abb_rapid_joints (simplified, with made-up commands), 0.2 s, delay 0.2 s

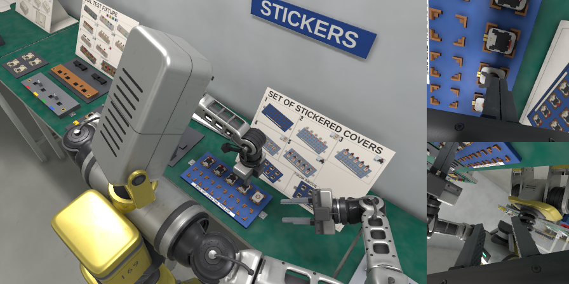R joints 102 74 -120 97 -21 90 -151, 316 -247 155, -46 82 -35, -55 -57 -61, 39. L joints 92 1 -103 88 -87 77 -5, 386 -73 44, 0 0 -100, 100 -1 0, 0. Torso joints 376. Base. Camera -105 -349 899, 49 42 -76, 65 -76 0
T_ROB_R: MoveAbsJ [102.0,73.6,-119.8,97.1,-20.5,89.6,-150.6], v10, fine, tool0;
T_ROB_R: g_MoveTo 38.9;
T_ROB_L: MoveAbsJ [92.3,0.7,-103.1,87.6,-87.0,76.9,-4.6], v10, fine, tool0;
T_ROB_L: g_MoveTo 0.0;
Set_torso [375.6];
Set_base [0.0,0.0,0.0];

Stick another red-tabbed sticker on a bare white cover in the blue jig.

T_ROB_L: MoveAbsJ [91.2,0.4,-104.3,86.7,-88.2,76.0,-4.7], v30, fine, tool0;
Set_base [0.0,0.1,0.0];
